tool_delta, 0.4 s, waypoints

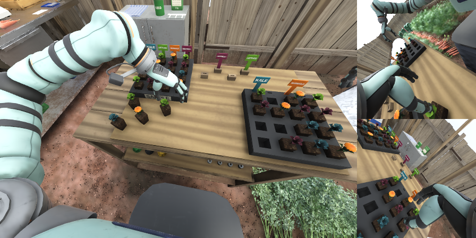R 406 215 201, 0 100 0, -9 0 100, 42, tips 13 12 104, 18 67 105, 4 67 105. L -39 289 261, 0 100 0, -100 0 10, 64, tips 13 -1 104, 18 -78 105, 3 -77 105. Base. Head 10 46. Camera 418, -3 85 53, 100 4 0

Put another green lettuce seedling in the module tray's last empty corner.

R500500500500500500499t500500500i500500500m500500500 L459651518499500496501t500500500i500500500m500499500 B500500500 E499500
